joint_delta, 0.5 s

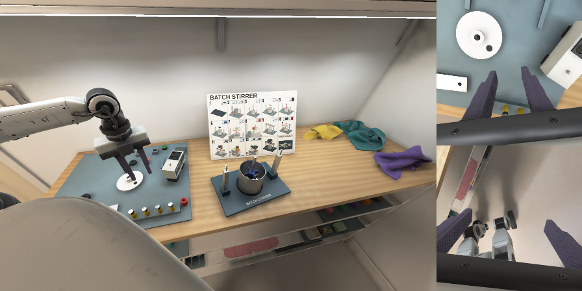R joints 117 62 -85 114 -65 110 -97, 360 -280 1129, 0 0 -100, -43 -90 0, 128. L joints 84 106 -84 126 -88 89 -94, 271 458 947, 0 -1 -100, 92 -40 1, 42. Torso joints 375. Base. Head 33 40. Camera 141 46 1354, 64 42 -64, 54 -84 0

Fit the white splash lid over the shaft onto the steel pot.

R500500500500500500500500 L456554452383479417328500 B500500500
